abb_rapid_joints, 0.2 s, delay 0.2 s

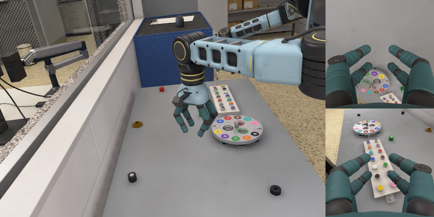R joints -47 64 32 89 140 -83 -15, 334 -392 119, 24 89 -39, 97 -26 -1, 30, tips 19 -23 131, 19 23 131, -19 23 131, -19 -23 131. L joints 86 38 -90 92 -94 88 21, 507 152 145, 0 1 -100, 84 -54 0, 30, tips 18 23 131, 19 -23 131, -19 -22 131, -19 23 131. Torso joints 657. Base. Camera 540 767 531, 7 -88 -46, -99 -2 -11
T_ROB_R: MoveAbsJ [-46.6,63.8,31.9,89.5,139.6,-83.2,-15.4], vmax, fine, tool0;
T_ROB_R: g_MoveTo 30.0;
T_ROB_R: Set_thumb [18.6,-22.9,131.2];
T_ROB_R: Set_index [18.6,23.3,131.1];
T_ROB_R: Set_middle [-18.6,23.3,131.1];
T_ROB_R: Set_ring [-18.6,-23.3,131.1];
T_ROB_L: MoveAbsJ [86.2,37.6,-89.9,91.9,-93.8,88.2,21.4], vmax, fine, tool0;
T_ROB_L: g_MoveTo 29.8;
T_ROB_L: Set_thumb [18.5,22.8,131.0];
T_ROB_L: Set_index [18.6,-23.2,131.0];
T_ROB_L: Set_middle [-18.6,-22.4,131.2];
T_ROB_L: Set_ring [-18.6,23.2,131.0];
Set_torso [656.8];
Set_base [0.0,0.0,0.0];

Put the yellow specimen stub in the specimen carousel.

T_ROB_R: MoveAbsJ [-34.6,61.8,17.9,81.9,136.4,-83.3,-20.6], vmax, fine, tool0;
T_ROB_R: g_MoveTo 20.1;
T_ROB_R: Set_thumb [18.6,-18.8,130.7];
T_ROB_R: Set_index [18.6,17.7,130.6];
T_ROB_R: Set_middle [-18.6,17.7,130.6];
T_ROB_R: Set_ring [-18.6,-17.8,130.6];
T_ROB_L: MoveAbsJ [86.2,37.6,-89.9,91.9,-93.7,88.3,21.3], vmax, fine, tool0;
T_ROB_L: g_MoveTo 29.6;
T_ROB_L: Set_thumb [18.5,23.2,131.0];
T_ROB_L: Set_index [18.6,-23.6,131.2];
T_ROB_L: Set_middle [-18.6,-22.6,130.8];
T_ROB_L: Set_ring [-18.6,23.6,131.0];
Set_base [-0.1,0.0,0.0];
